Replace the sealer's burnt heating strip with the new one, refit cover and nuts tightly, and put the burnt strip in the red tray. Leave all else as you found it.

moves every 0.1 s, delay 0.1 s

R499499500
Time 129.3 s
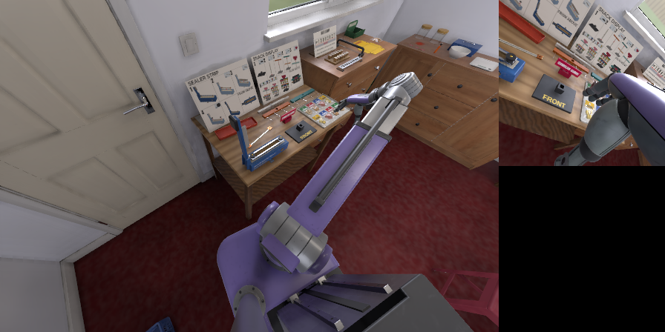C557 R607629395500600500457500590093t515490622i521603619m504605623r487605619l472601598e606586354

R499497500
R500490500e501491500
R500482500e501483500
R500475499e500476500
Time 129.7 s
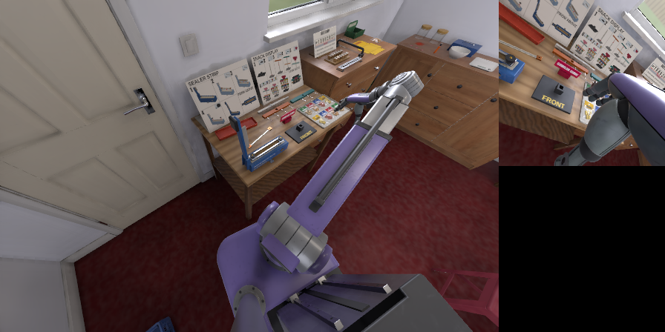C557 R607627395500600500457500590093t515490622i521603619m504605623r487605619l472601598e606585354

R499474499e500475500
R499475500e500476500
R499479500e500479500
R499480500e500480500
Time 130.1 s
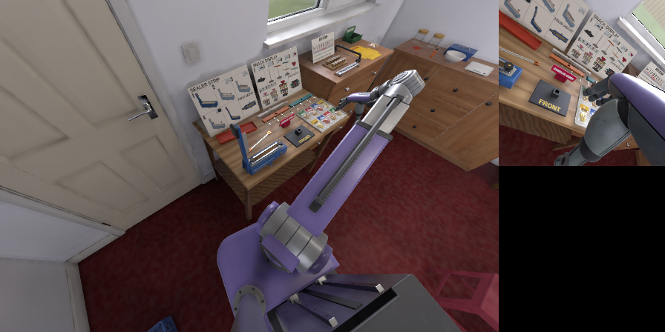C556 R606622396500600500457500590093t515490622i521603619m504605623r487605619l472601598e605579355

R500483500e500482500
R500489500
hold
hold
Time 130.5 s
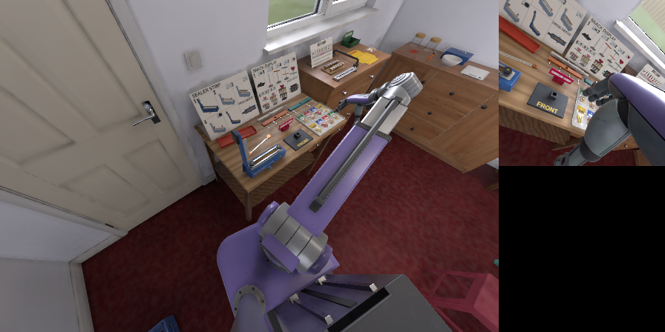C557 R611627398500600500458500591093t515490622i521603619m504605623r487605619l472601598e609584357

hold
hold
B500499500
B497495500
B493488500
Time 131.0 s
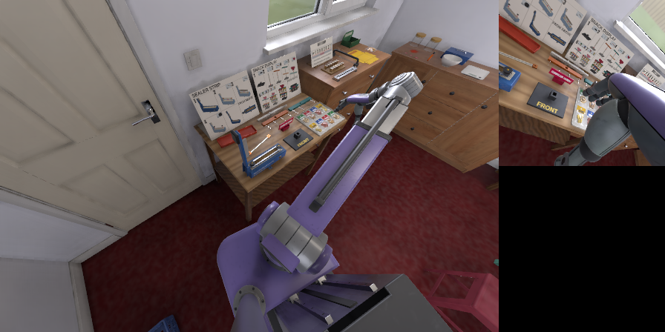C557 R611626398500600500458500591093t515490622i521603619m504605623r487605619l472601598e610583357

B489480500
B486472500
B482466500
B479460500
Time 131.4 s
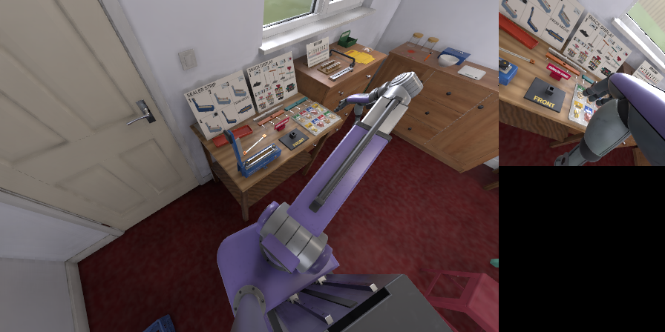C556 R610625397500600500458500591093t515490622i521603619m504605623r487605619l472601598e609582355

B476456500
B474452500
B473449500
B473447500
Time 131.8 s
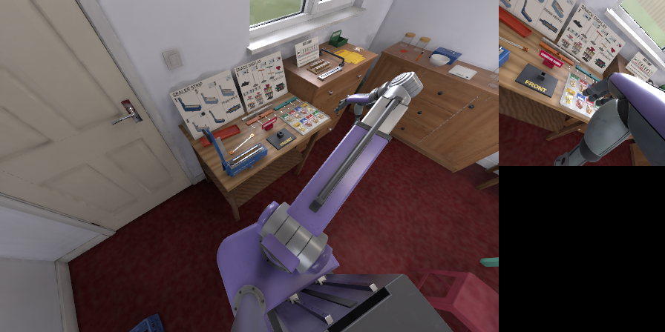C556 R611623398500600500456500590093t515490622i521603619m504605623r487605619l472601598e610580357

B472447500
B472449500
B473450500
B476453500
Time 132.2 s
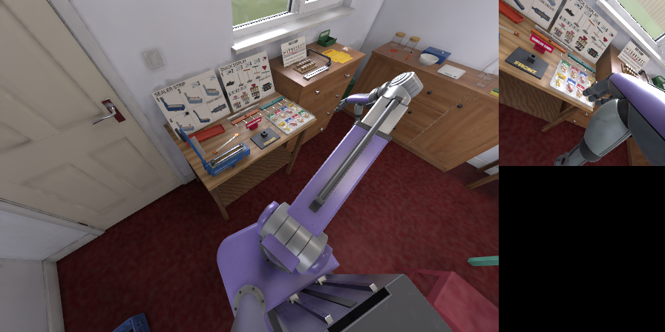C557 R614626397500600500457500590093t515490622i521603619m504605623r487605619l472601598e616583355

B478458500
B480463500
B483469500
B487476500
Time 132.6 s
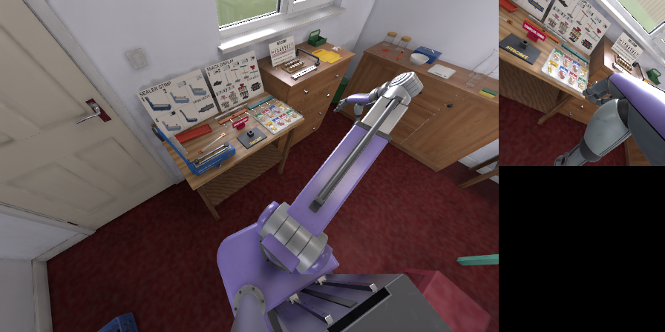C556 R609623393500600500458500591093t515490622i521603619m504605623r487605619l472601598e609580352

B491483500
B496491500
hold
hold
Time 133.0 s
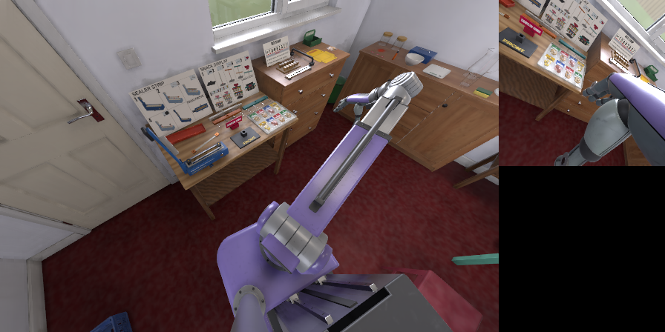C557 R605626396500600500457500590093t515490622i521603619m504605623r487605619l472601598e603583354

hold
hold
hold
hold
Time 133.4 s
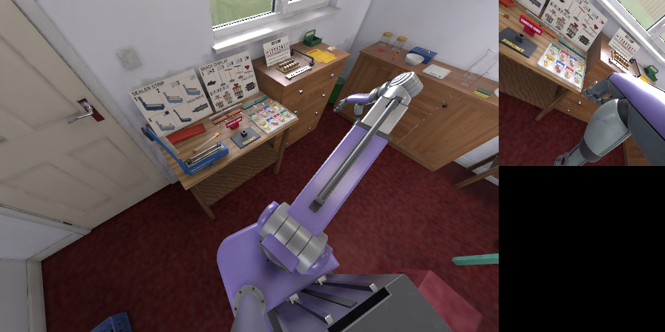C557 R605626396500600500457500590093t515490622i521603619m504605623r487605619l472601598e604583354

hold
Rr500499500
Ri501500500m501500500r500482503l500494503
Ri502500500m502500500r501452496l501474507
Rr502437476l507445495
Ri502500500r503446462l509440475
Rr503470462l508458467
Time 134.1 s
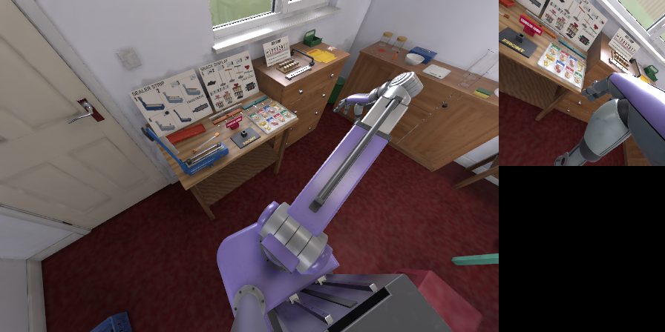C557 R605626396500600500457500590093t515490622i523603619m506605623r488561617l474575605e604583354

Rr501490481l504483476
Rr501498494l502495489
R498500500t500502500i500499500m500498500r500499496l502499495
R493503503500504500500t500505500i500496501m500495500
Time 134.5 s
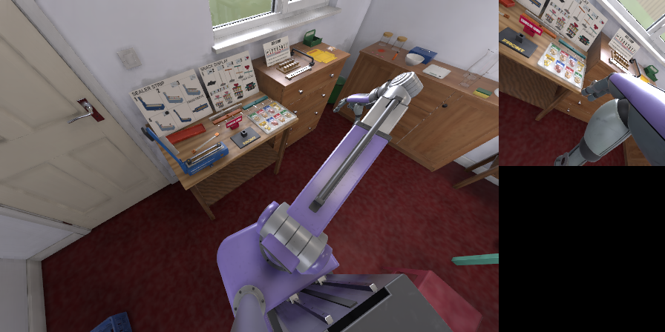C557 R605626396500600500457500590093t515490622i524603619m506605623r491532582l481533574e604583354

R485506506500508500500t500509500i500493502m500492500
R475510510500514500500t500510500i500491503m500490500
R466514514500518500500t500511500i500491503m500489500
R456519518500523500500t500511500i500491502m500488500
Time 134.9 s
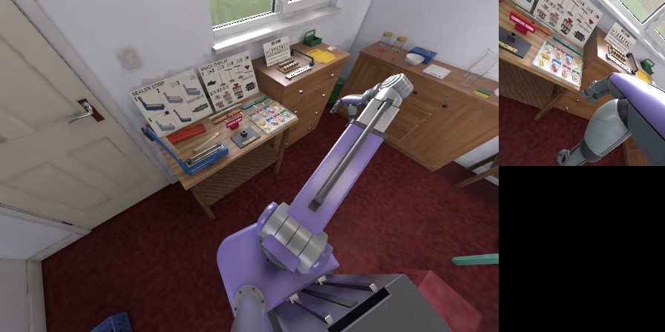C557 R599629398500600500467500594084t515498622i524597621m506597623r491531579l482533570e597586355

R449523522500528499500t500511500i500491501m500488500
R444525524501531499500t500509500i500491501m500489500
R442525524501532499500t500507500i500490500m500489500
R441525523501531500500t500505500i500489500m500489500
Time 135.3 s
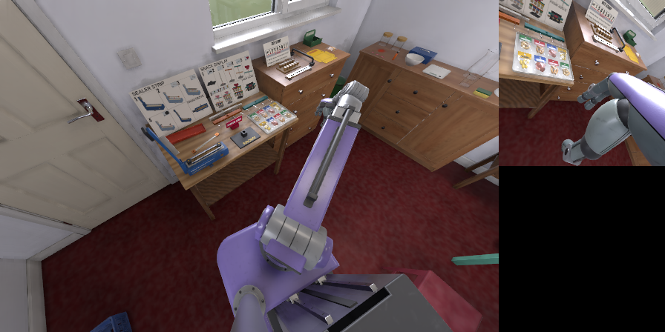C557 R580638406500600499504501600058t515511622i524585623m506583623r491531579l482533570e572594357

R440525522501531500500t500505500m500495500
R438524519501530500500t500506500i500497500m500496500
R436524515500530500500t500507500i500497500
R436522509500528500500t500501499i499495499m500496499r500500498
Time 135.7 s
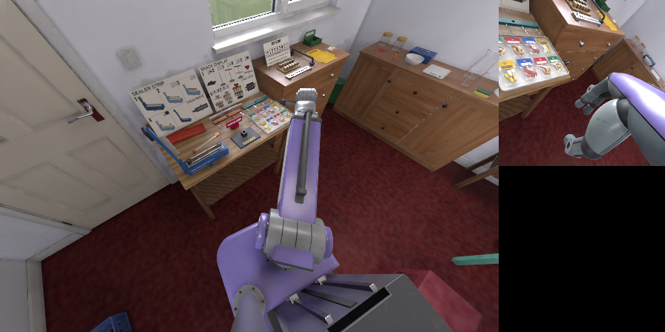C557 R556649415500600500546500589042t515517622i524575623m506574623r491531579l482533570e543602365

R436521505501526500500t501516496i499486498m500488497r501499496l501499498
R436520500501525500500t499500500i500499500m501500500r500500499l500500501
R435519496500524500500t500503500i500501500m501500500l500500501
R435518493499522500500t499495502i500506501m500506502
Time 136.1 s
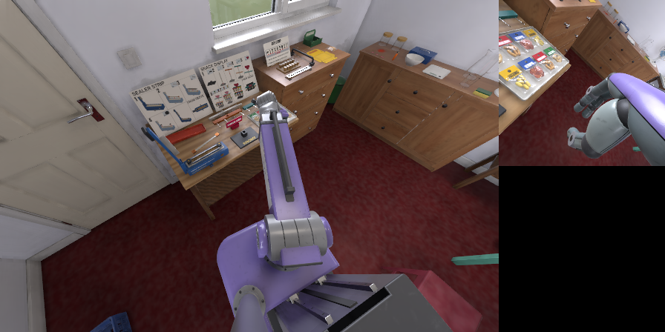C557 R527659417501600501578499562026t515526621i523568622m506567622r491531578l482532569e507611373

R435517492499522501500m500503501
R436517492500522501500
R436517492500522501500m500501500
R436518492499521501500
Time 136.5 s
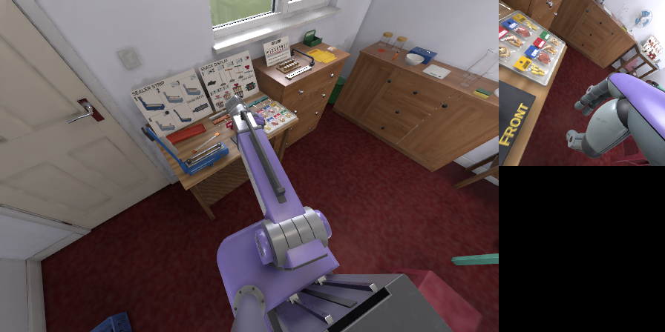C557 R503665415501600501592499539034t515523622i523572623m506572623r491531578l482532570e487616376

R437517492499521502500
R442516493499519502500
R447514494499518502500
R455513494499516501500
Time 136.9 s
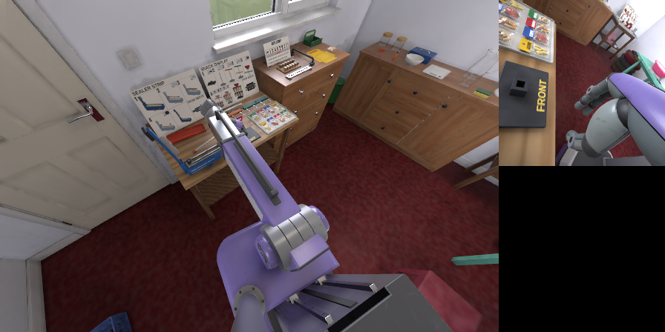C557 R478672411501600501599499511034t515523622i523572623m506572623r491531578l482532570e463621382

R461511495499514501500
R467508496499511502500
R473506497499509502500
R480505497499507501500
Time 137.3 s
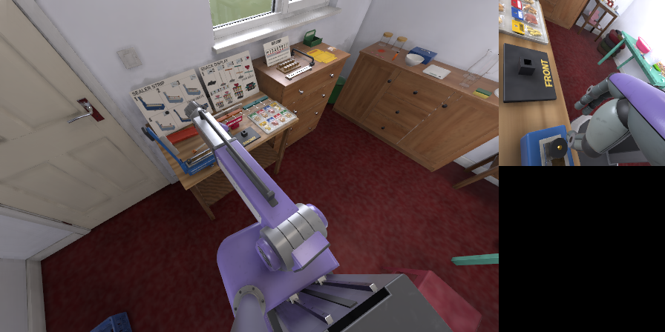C557 R461677409501600501600499491034t515523622i523572623m506572623r491531578l482532570e447626387

R486504498499506501500
R493502499
hold
hold
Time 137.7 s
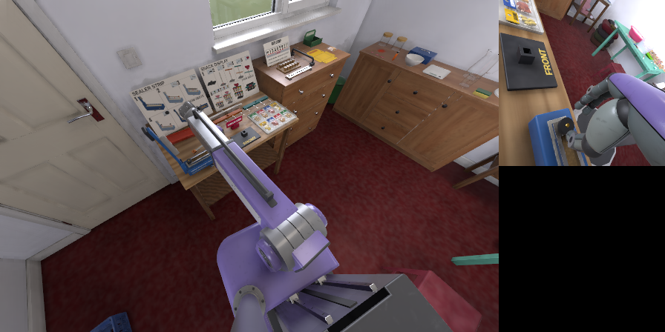C557 R454679408501600500598499483034t515523622i523572623m506572623r491531578l482532570e441627389

hold
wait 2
R502498500
hold
hold
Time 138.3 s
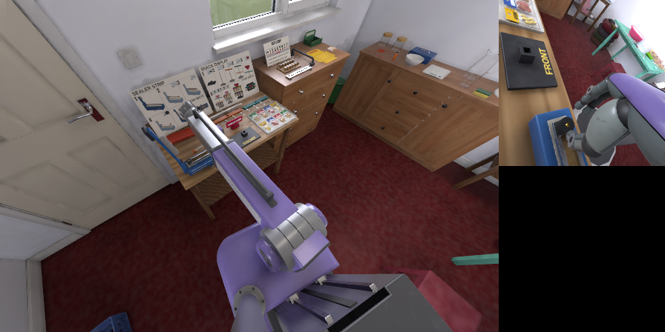C557 R454679408500600500598500483034t515523622i523572623m506572623r491531578l482532570e441627389

R502499499
hold
hold
R501503500
R501507501
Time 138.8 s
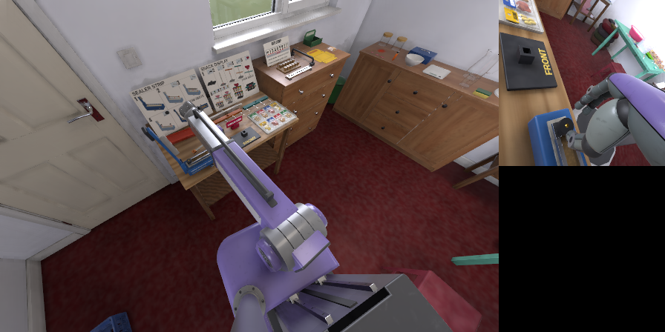C557 R454679408500600500599500483034t515523622i523572623m506572623r491531578l482532570e441627389

R501510501
R501511501
R500511501
R501511501
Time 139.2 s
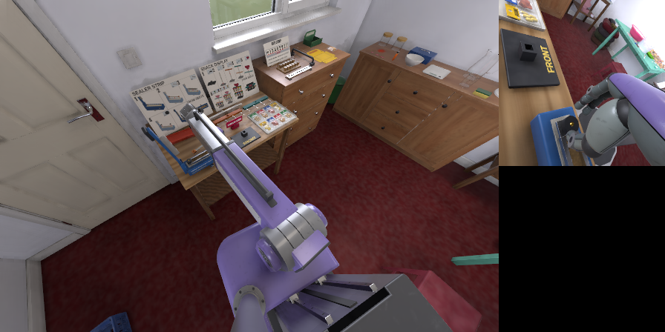C557 R454683409500600500598500483034t515523622i523572623m506572623r491531578l482532570e441631390

R501509500
R501506500t500503500i500498500m500498500
R501503500t500506500i500495500m500495500
Rt500506500i500494500m500495500
